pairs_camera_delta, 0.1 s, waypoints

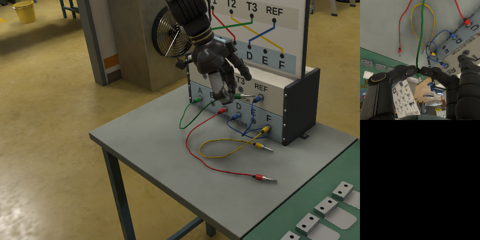R 141 -66 1103, 46 77 44, 27 -59 76, 6, tips 0 -19 159, 30 99 175, 0 11 161, -30 96 176. Camera 735, -10 -85 -52

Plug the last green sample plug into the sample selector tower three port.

position x=-12 y=-25 z=+27 rotation rx=-2.8 ry=-16.6 rz=-8.1 grip=-6 thumb thumb_x=+0 thumb_y=+13 thumb_z=-8 index index_x=+0 index_y=-4 index_z=+1 middle middle_x=+0 middle_y=-18 middle_z=-11 ring ring_x=+0 ring_y=-1 ring_z=+1
